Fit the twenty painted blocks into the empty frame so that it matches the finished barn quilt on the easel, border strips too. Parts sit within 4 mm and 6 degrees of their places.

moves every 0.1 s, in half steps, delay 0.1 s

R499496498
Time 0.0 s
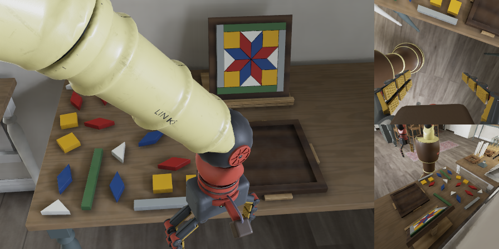C544 R510658336500600500591500541132e447513299

B502497498
B508491492
B515482484
B522473477
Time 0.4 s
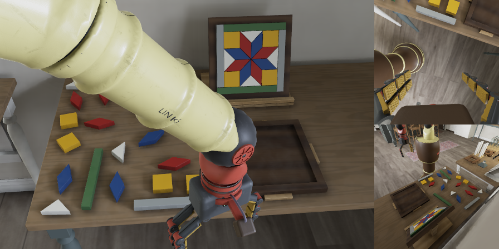C544 R512658337501600500592499540132e448513300

B528465471
R501500504 B533458465
B537453460
B539449457
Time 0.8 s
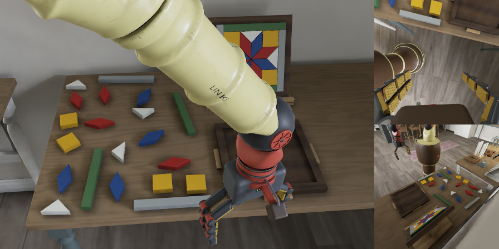C544 R528658345500600500595500531132e460514313

B540447456
B540448456
B539450458
B536454462
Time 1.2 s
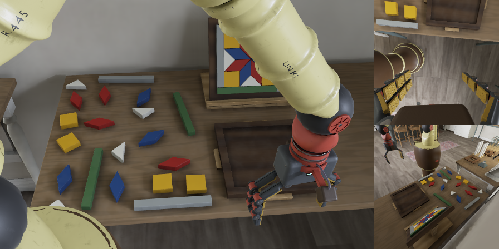C544 R552659353500600500598500519132e479514329

B532460466
B526467472
B520475479
B513484487
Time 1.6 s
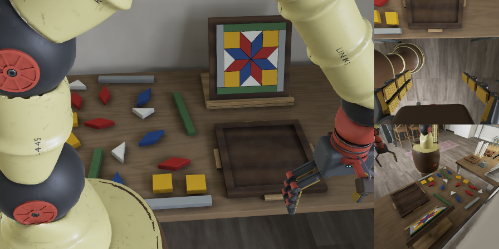C544 R568659356500600500599500510132e495513340

hold
hold
hold
hold
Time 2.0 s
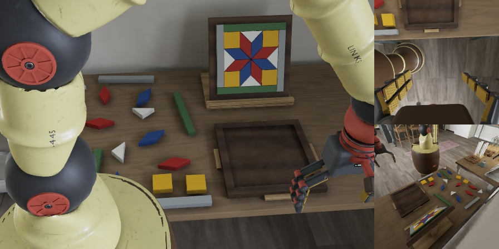C544 R571658356500600500600500508132e499513342

hold
hold
R499506498e503510500
R496518495e502526499
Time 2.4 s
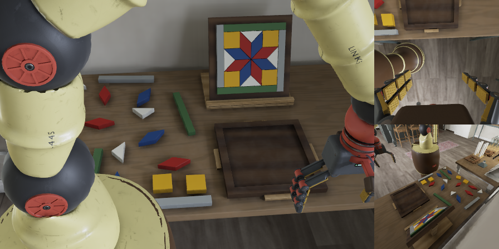C544 R572659357500600500600500508132e500514343

R495536497e503540500
R497548497e508548501
R499550498e510548502
R499540498e506544501
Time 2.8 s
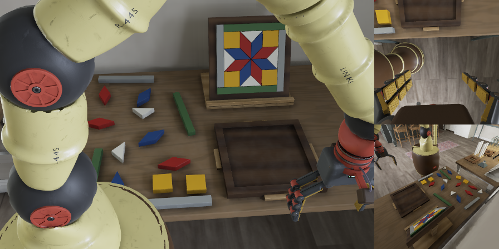C544 R572666357500600500600500508132e500521343

R499534498e500540500
R497536497e503542500
R496538498e503542500
R499528498e497538500
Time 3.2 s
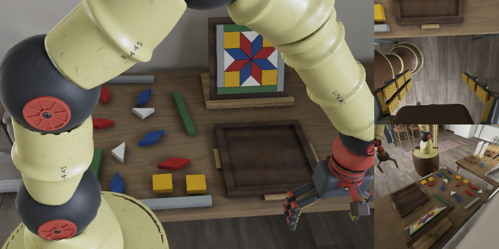C544 R572677356500600500600500508132e501530343

R499512498e496524498
hold
hold
hold
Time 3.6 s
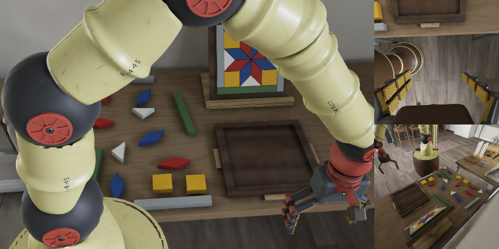C544 R572680357500600500600500508132e499535343

hold
R494498502
R487496506500498500460
R467496516500498500460
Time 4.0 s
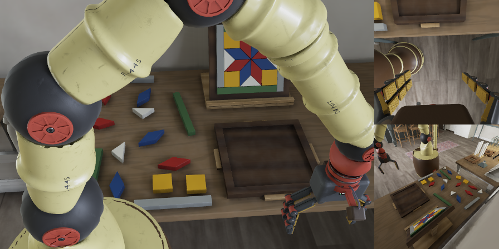C544 R571680357500600500600500508132e500535343

R449498529500496500460
R431498542
R421496548500496500500
R415496551501494502460
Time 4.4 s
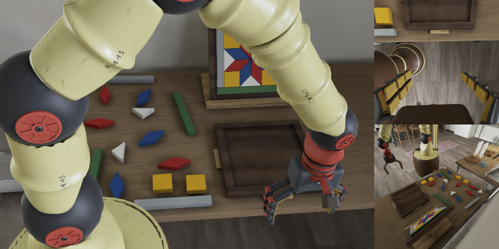C544 R560680364501600499599499510128e493532345

R412498550501494502460
R411498549501496502460
R411498549501496502460
R412496548503496503460
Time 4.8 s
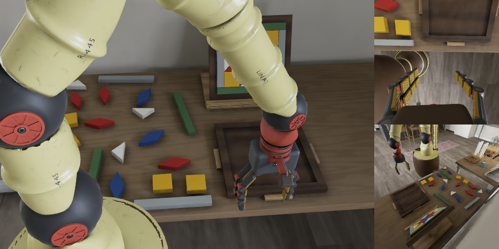C544 R541680376501600499599499514095e482528348

R411498546503496503463
R408498546501496502500
R407498544501494502500
R406496543
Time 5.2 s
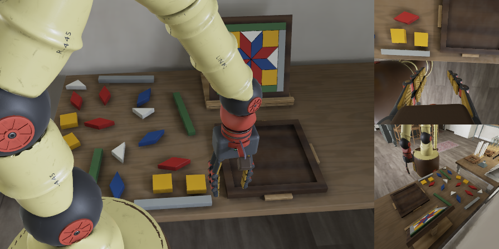C544 R524680385501600499599499516063e472526350

R406496540503496503500
R408496538503496503500
R406498537503496503500
R404498534503496503500
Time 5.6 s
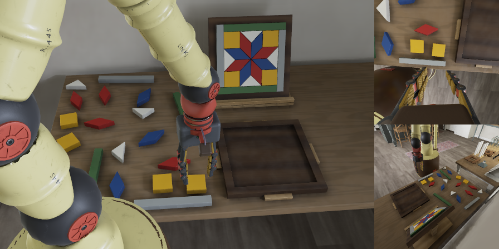C544 R502680395501600499598499520053e463524350

R403498532503496503500
R401498531501494502500
R403498529
R402498528501496504500
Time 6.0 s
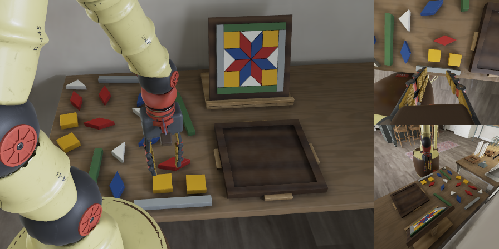C544 R481680402502600499597498523053e455523350

R402502525501496504500
R402510522501494504500
R401520521
R401526521501496504500
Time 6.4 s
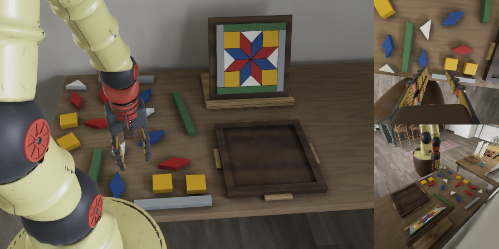C544 R460682407502600499596498527053e450524351

R400530519501496504500
R400532516501494504500
R402534515
R400532516501496504500
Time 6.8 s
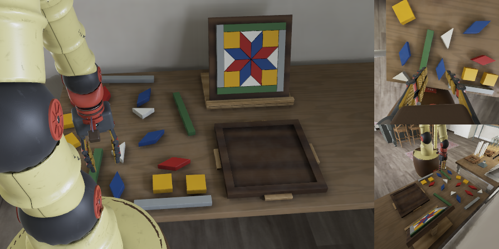C544 R438689411502600499596498530053e444527361

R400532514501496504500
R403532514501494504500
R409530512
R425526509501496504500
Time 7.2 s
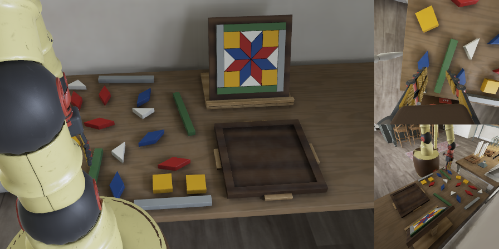C544 R417696414502600500594498533053e434532370

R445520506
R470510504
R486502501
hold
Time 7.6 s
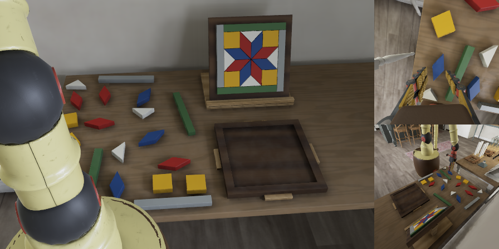C544 R407700416501600500594499534053e426536375

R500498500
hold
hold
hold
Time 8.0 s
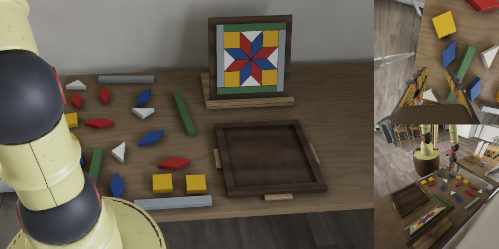C544 R406700416500600500594500534053e426536376

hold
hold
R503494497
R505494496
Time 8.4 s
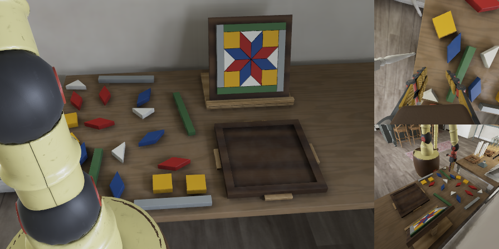C544 R406700416500600500594500534053e426536376

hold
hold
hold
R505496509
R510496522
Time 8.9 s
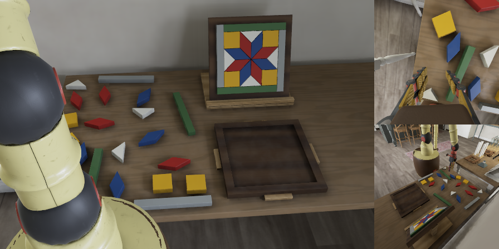C544 R407700416500600500594500534053e427536375

R517498550
R525498575
R528498583
R526498574
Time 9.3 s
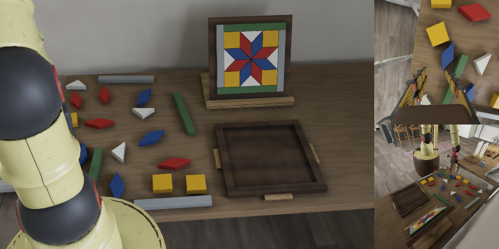C544 R410700426500600500594500534053e428538381

R519496549
R512496524
R505496506
hold
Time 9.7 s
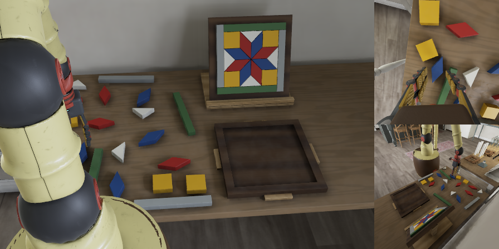C544 R414700437500600499594501534053e430540387

hold
hold
hold
R503512497
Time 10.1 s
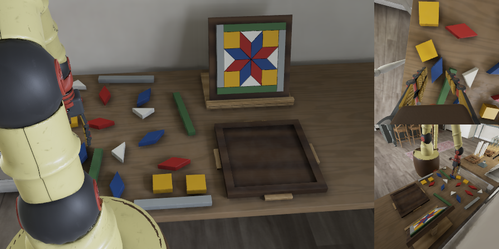C544 R414700438500600500594500534053e430540387

R503528497
R502536499
R500532500
R500520497
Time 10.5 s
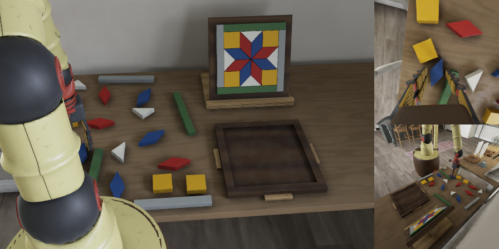C544 R414706438500600500594500534053e429544391

R502508499
R503500497
hold
hold
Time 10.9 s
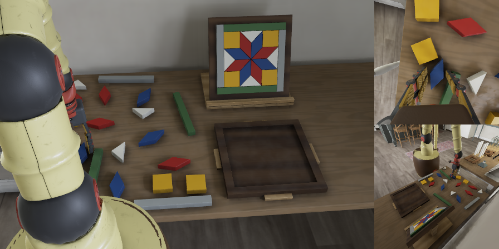C544 R414709438500600500594500534053e428546393

R502498499500500500479
hold
hold
hold
hold
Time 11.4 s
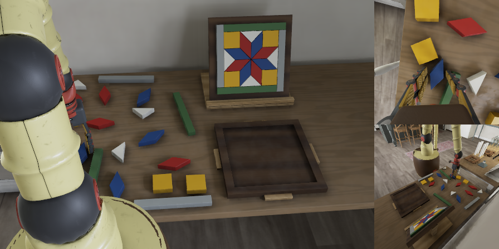C544 R414709438500600500594500534053e428546393

hold
hold
hold
hold
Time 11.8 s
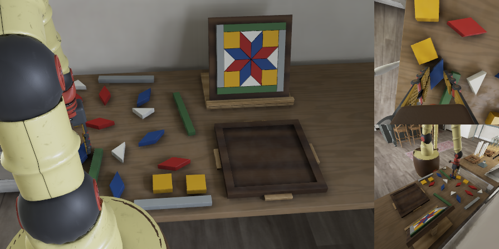C544 R414709438500600500594500534038e428546393

R502496499500500500493
R502494499
R503480497
R503464497
R506450498
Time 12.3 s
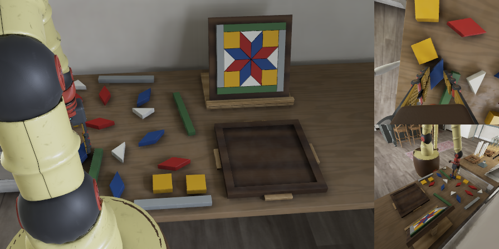C544 R414709438500600500594500534038e428545392

R513444497
R533452494500502500500
R556468493500504500500
R583484492500506500500
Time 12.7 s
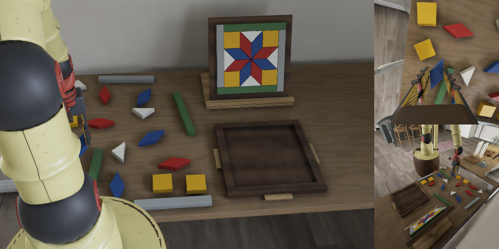C544 R416698438500600500594500534038e432538385

R599492492500506500500
R606496489499506498500
R611496488500506497500
R611496488500506497500
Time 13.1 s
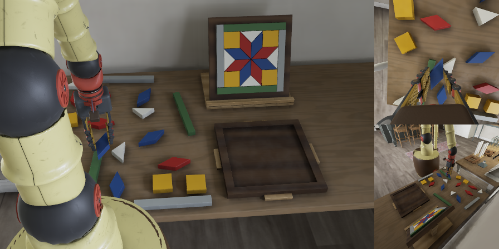C544 R434696436499600500595501530038e442536382

R610498486500506497500
R610500486499506496500
R609498489499506496500
R609498489500506497500
